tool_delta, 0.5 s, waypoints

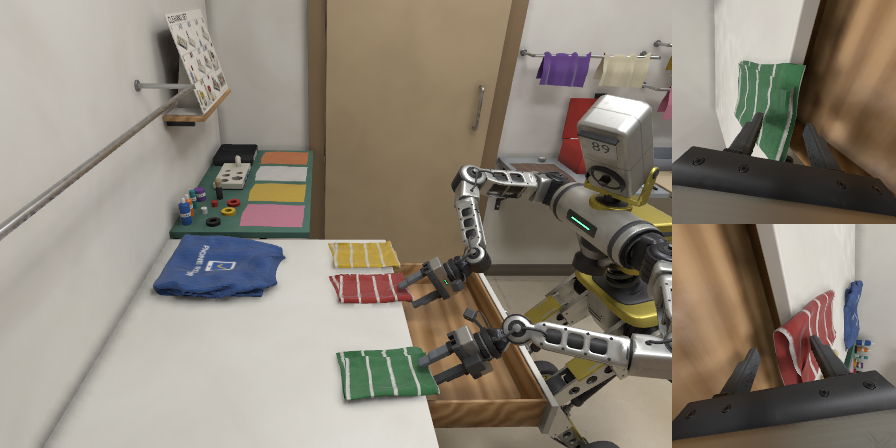R 223 750 971, -82 57 -3, -57 -82 -2, 70. L 226 743 689, -82 57 -2, 57 82 1, 56. Base. Camera 1526, 1 48 88, 100 -2 0

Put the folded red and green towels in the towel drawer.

R500499508500500500500 L500501507499500500500 B500500500
